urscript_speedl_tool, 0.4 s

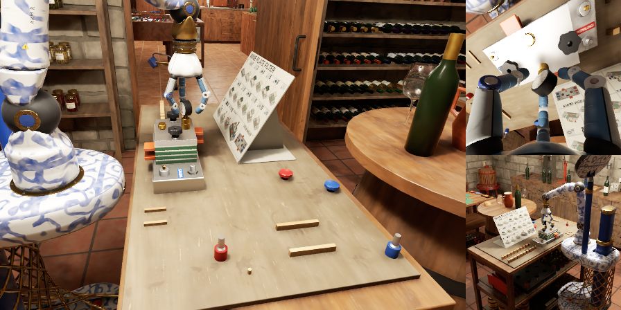R -118 291 860, 0 100 0, 67 0 74, 54, tips 0 -35 147, 31 17 146, -30 18 146. Base. Camera 479, 2 45 89, 100 -4 0

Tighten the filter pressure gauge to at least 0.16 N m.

speedl(in_tool([0.000, -0.001, -0.002, 0.00, 0.00, -0.06]), a=5)
rq_move(159)
set_thumb([0.000, 0.003, 0.000])
set_index([-0.003, -0.002, 0.000])
set_middle([0.000, 0.000, 0.000])
set_base([0.000, 0.000, 0.000])
